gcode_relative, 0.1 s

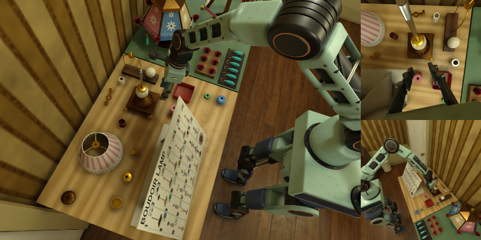R 587 -107 141, 18 6 -98, 31 -95 0, 48. Base. Camera 457 373 929, 3 -43 -90, -95 -30 11

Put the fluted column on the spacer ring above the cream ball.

G91 G1 X-15.6 Y3.0 Z-11.9 A0.8 B-1.7 C3.2 S47.9
